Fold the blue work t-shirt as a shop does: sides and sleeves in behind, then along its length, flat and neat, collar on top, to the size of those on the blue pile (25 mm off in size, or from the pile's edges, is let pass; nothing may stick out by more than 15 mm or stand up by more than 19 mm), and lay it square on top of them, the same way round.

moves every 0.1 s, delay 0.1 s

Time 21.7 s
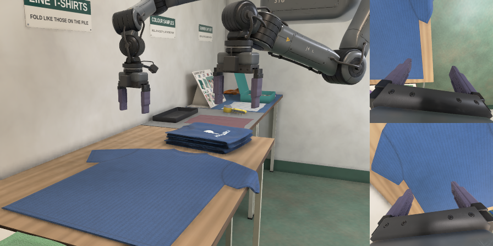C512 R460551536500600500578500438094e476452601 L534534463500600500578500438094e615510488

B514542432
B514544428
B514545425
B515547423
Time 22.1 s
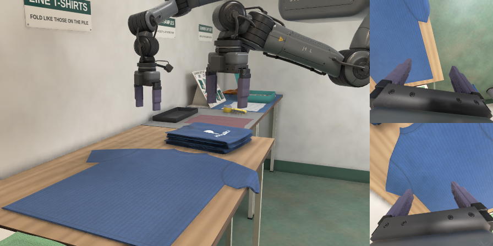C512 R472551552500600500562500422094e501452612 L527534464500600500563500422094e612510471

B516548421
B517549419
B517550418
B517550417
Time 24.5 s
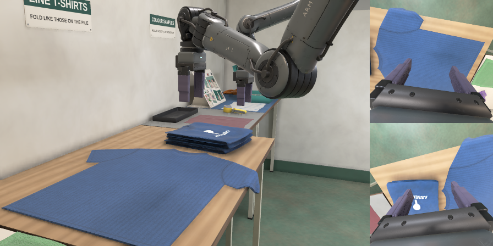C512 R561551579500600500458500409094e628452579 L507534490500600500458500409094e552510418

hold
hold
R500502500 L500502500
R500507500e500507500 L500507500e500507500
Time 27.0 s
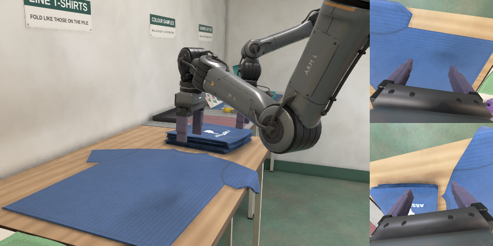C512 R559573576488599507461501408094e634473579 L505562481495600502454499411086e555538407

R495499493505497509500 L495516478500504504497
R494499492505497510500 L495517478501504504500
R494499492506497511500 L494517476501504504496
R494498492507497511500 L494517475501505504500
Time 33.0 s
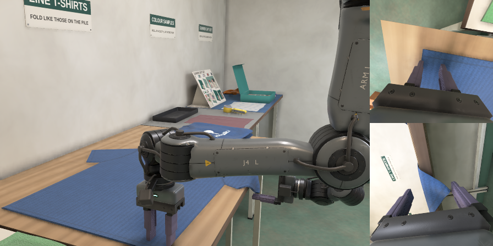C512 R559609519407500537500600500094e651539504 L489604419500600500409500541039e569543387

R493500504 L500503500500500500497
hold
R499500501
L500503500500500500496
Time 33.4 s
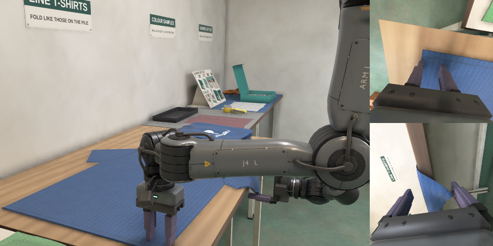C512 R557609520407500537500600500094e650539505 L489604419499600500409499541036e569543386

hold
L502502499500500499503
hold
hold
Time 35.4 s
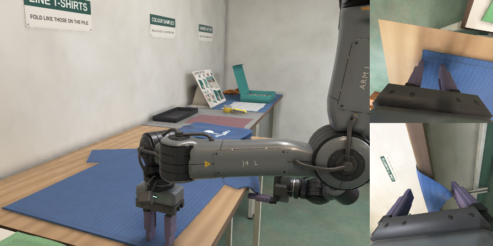C512 R557609520407500537500600500094e650539505 L489604419500600500409499541037e569543387

R502494499 L501503500
R506494498
R509494497 L501503500500500499497
R509493497
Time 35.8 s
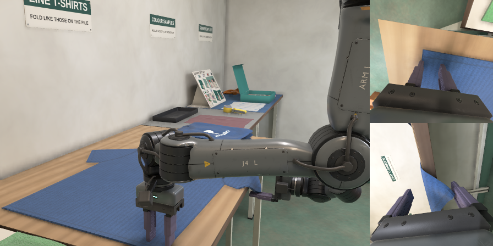C512 R559606519407500537500600499094e653538507 L489604419500600501409500541037e569543387

R509493497 L501503500499500500493
R509493497 L501503500
R508492496500500500490 L501503500500500499496
R507492497 L499503500
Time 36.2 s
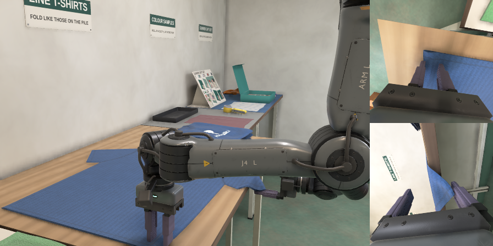C512 R563603517407500537500600499094e658536509 L488604419499600500409499541026e568543386

R507494498501500500478 L499503500500500499496
R506496498 L499503500
R505497498500500500478 L499503500499500500496
R504498499 L499503501
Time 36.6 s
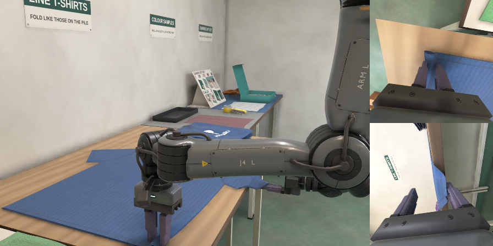C512 R565601516407500537500600500065e660535509 L487604419500600500409500541018e568543387

R503499499500500500489 L499503500500500499496
R502501499 L498503501
R502501499500500500488 L499503501500500500495
R501502500 L499503500
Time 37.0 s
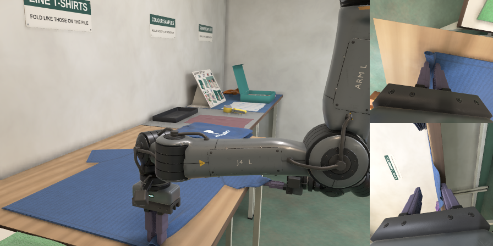C512 R567601516407500537500600500036e661535509 L486604420500600500409499541008e566543387

R501502500500500500488 L500503500500500499495
R501502500 L498503501
R501502500500500500490 L498503501
R501503500 L498503501
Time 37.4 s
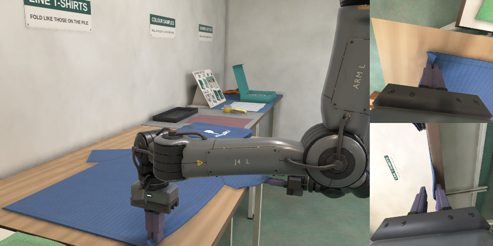C512 R567602516407500538500600500017e661535509 L486604420500600500409500541004e565543387

R500503500500500500486
R500503500
R500503500
R500504500
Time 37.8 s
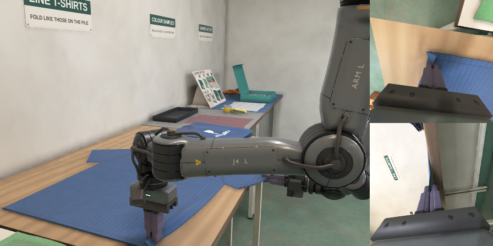C512 R567603516407500537500600500005e660535507 L485604420500600500409500541004e565543388

R500504500
hold
hold
hold
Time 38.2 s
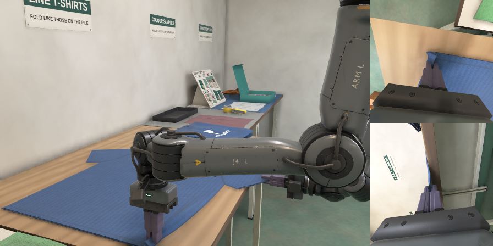C512 R567604516407500538500600500006e659536506 L485604420500600500409500541004e565543388

hold
hold
hold
hold
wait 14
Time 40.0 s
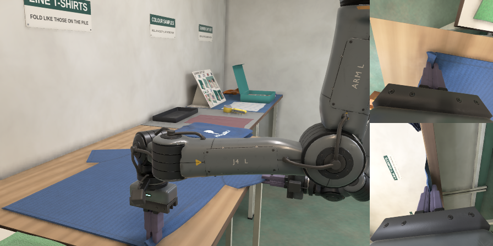C512 R567604516407500537500600500006e659536506 L485604420500600500409500541004e565543388

hold
hold
hold
hold
hold
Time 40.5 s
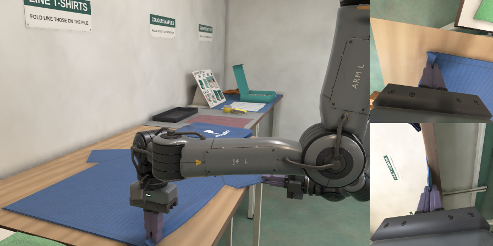C512 R567604516407500538500600500006e659536506 L485604420500600500409500541004e565543388

hold
hold
hold
hold
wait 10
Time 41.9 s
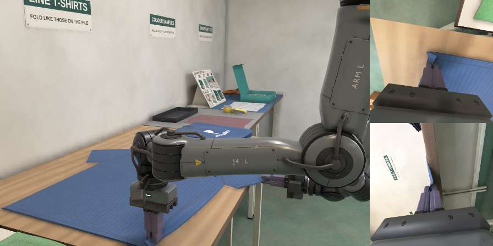C512 R567604516407500538500600500006e659536506 L485604420500600500409500541004e565543388

hold
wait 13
R500495501499500498500 L500500500
R500489501498500496500 L500498500
R500484501498500495500 L500496500
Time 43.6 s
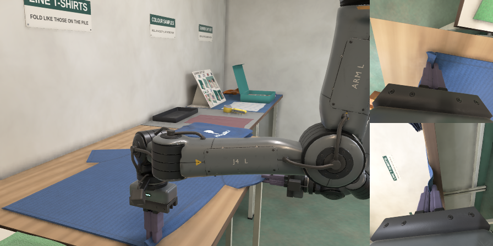C512 R567602516407504538503600498006e662534510 L485604420500600500409500541004e565543388

R498482501498500494500 L500494500
R495480501497500493500 L499493500499500499500
R494478503497500492500 L499493501
R492476504496500491500 L498492502499500499500
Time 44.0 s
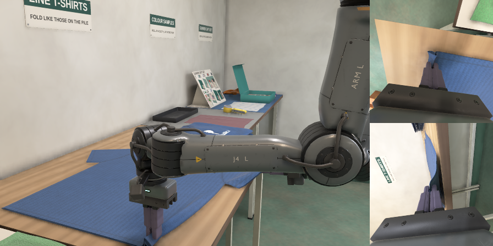C512 R565593517409515538514599494006e668528522 L485601421501600500409501541004e565542390

R491475504496500491500 L497491501499500498500
R488474505496500490500 L496491501
R485474507495500489500 L496491502499500498500
R482474508495501488500 L496490502499500497500
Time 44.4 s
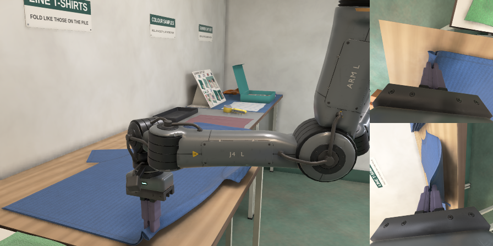C512 R560582519413532536530595488006e670521533 L484597421504600498409504541004e563542395

R480473509495501488500 L494490503499500497500
R479474509494500487500 L493490503498500497500
R478475511494500487500 L493491503498500497500
R476476511494500487500 L492492504498500497500
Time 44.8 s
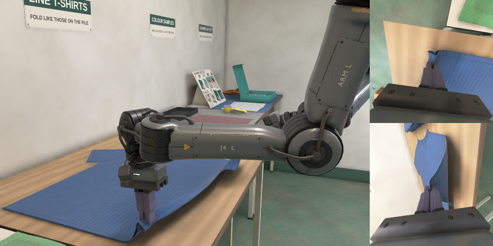C512 R551570523421552533548586480006e667518541 L481593423508600496409509541004e559540399

R476477510494500487500 L491492503498500497500
R479481509495500488500 L492493503499500497500
R481485508496500490500 L493495503499500497500
R483488507496500491500 L494496503
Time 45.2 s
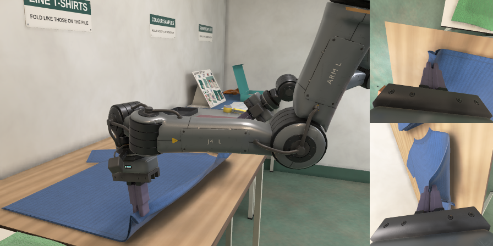C512 R541561527432567529562574474006e658517548 L477590424513599494410514541004e553538402

R484489505496500493500e492503501 L495497502499500498500
R488492505497500494500e498516482 L496498502499500498500
R489494503498500495500e497532460 L496499501499500498500
R490495505498500495500e490542441 L496498501
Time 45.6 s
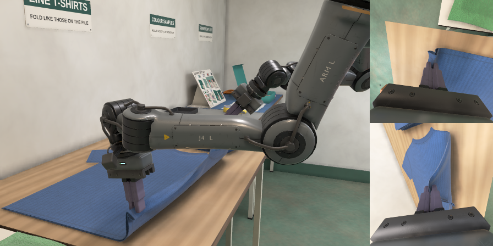C512 R535557530438574527568568471006e655520546 L475589425515599493410517541004e550537403

R490495505498500495500e478545428 L496498501499500499500
R491495507498500494500e464540422 L496498501499500498500
R490496507498500494500e450531421 L496499501499500498500
R487496506498500494500e445519430 L495498502
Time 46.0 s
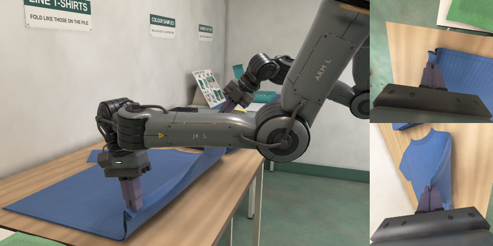C512 R531555533445580524573560468006e640541508 L473588426518598492411519541004e546536404

R486497505498500494500e447509445 L496499502499500498500
R486496505498500494500e454501464 L496499502
R482495509498500492500e451496479 L494499504499500498500
R475496511496500490500e444492492 L492499505498500496500
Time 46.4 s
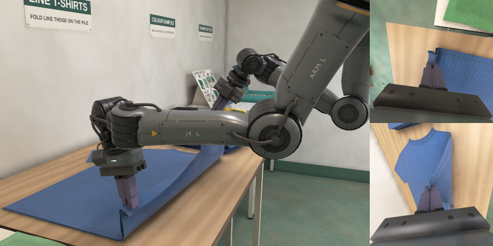C512 R524553536453586520579551466006e617542488 L472587427520597491411522540004e543534404

R472498511495500490500e447490504 L490498505498500496500
R473500511496500490500 L490499504499500497500
R477503511497500490500 L493501503499500497500
R480504511497500491500 L494501503499500497500
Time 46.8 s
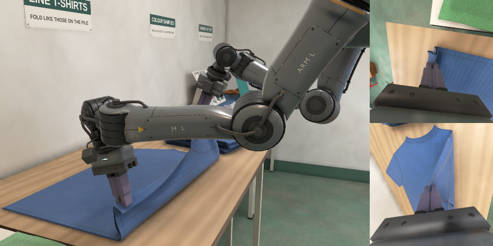C512 R513553540466593515585537463006e600539490 L468587428525596489413527540004e537531405

R482505509497500493500 L494501503499500497500
R483506507497501494500 L494501502499500497500
R487506506497501494500 L496501502499500498500
R489505505498500495500 L496501501499500498500
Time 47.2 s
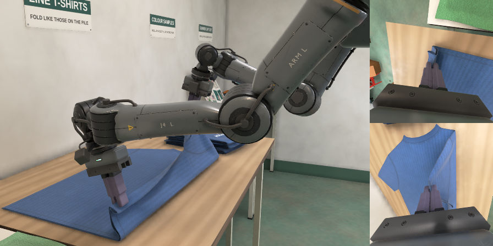C512 R505556544478597510589524461006e588534500 L465588430529595487414532539004e530527405

R493503503499500497500 L497500501
R497501501
hold
hold
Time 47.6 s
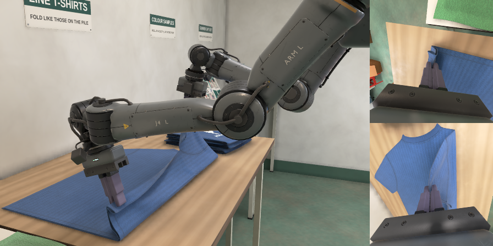C512 R503557545481598509589521461006e586533502 L464588430530594486414533539004e529526405

R500500500
L500500500
hold
hold
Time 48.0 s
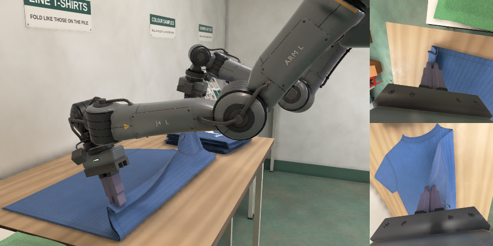C512 R503557545480598509589521461006e586533502 L464588430530594486414533539004e529526405

hold
hold
hold
hold
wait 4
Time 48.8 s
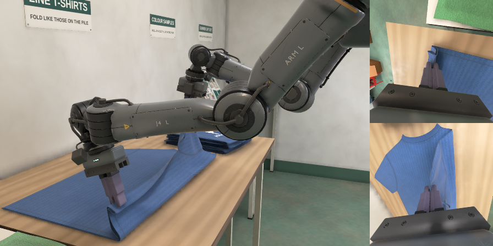C512 R503557545481598509589521461006e586533502 L464588430530594486414533539004e529526405

hold
hold
hold
hold
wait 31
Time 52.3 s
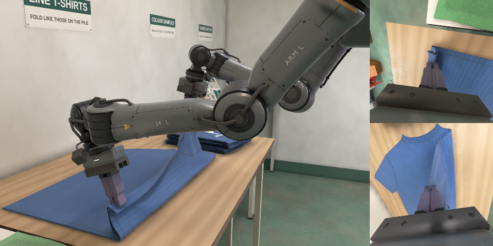C512 R503557545480598509589521461006e586533502 L464588430530594486414533539004e529526405

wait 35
R499500500
R496502502 L499501501
R493505504 L497501502500500501500
R489507506499500500500 L495501502500500502500
R486509506 L495502502501500502500
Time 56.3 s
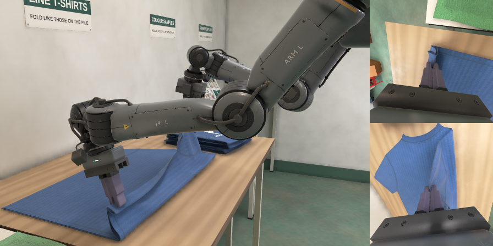C512 R502558546481598509589521461006e585532504 L464588430530594486414533539004e528526405

R484511507500500500500 L494503502501500502500
R483513508 L494503502501500502500
R482514508 L493504503501500503500
R483515508 L494505503501500503500
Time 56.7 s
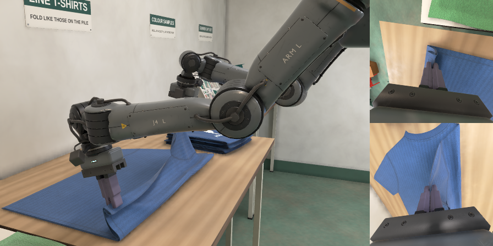C512 R494564549481598508590520461006e582529513 L461589431526596488413529540004e527525404

R484515508 L494505503502500502500
R485515507 L495505503502500502500
R486514506 L496504502501500502500
R488513505 L497504501501500503500
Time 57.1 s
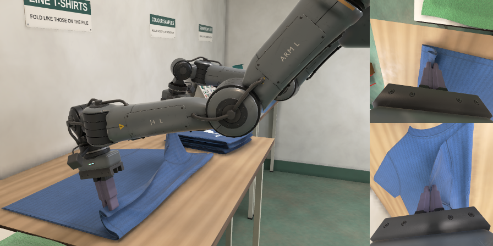C512 R486571552481598508590521461006e579524521 L458592433523597490412525541004e525525403

R491511504500501500500 L497504501501500503500
R494508503 L498503501501500502500
R496504502
L499500500
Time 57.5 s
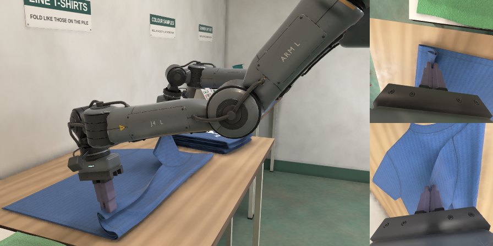C512 R483575554481598508589520460006e577522523 L457593433519598491411521541004e526525402

hold
hold
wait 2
L501500500
R501500499 B501500500
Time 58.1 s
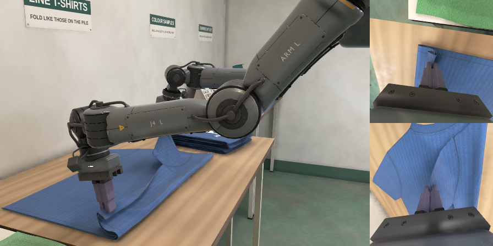C512 R483575554481598508589521460006e577522523 L457593433519598491411521541004e526525402

R503500499 L503500499 B503500500
R504500499 L504500498 B504500500
R505500498 L505500498 B505500500
R506500497 L506500497 B507500500
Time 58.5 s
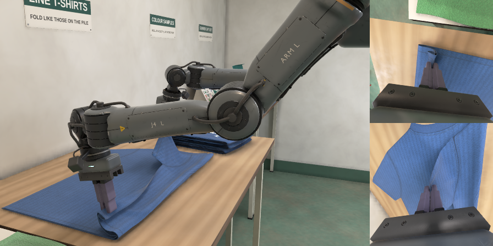C512 R483575554481598508589521460005e577523523 L457593433519598491411521541004e526527403

R507500497 L507500496 B508501500
R508500497 L508499496 B509501500
R510500495 L510500496 B511500500
R512500495 L511501496 B512500500
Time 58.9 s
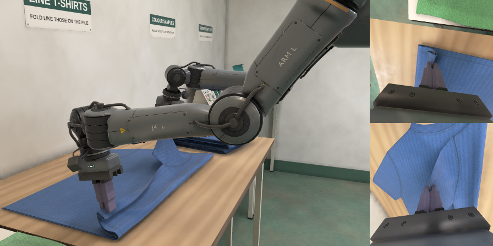C512 R483575554481598508589521460005e576526522 L457593433519598491411521541004e527530404

R511499496 L511500496 B512500500
R511500494 L512500494 B513500500
R513501493 L514501493 B514500500
R514500494 L514500494 B515501500
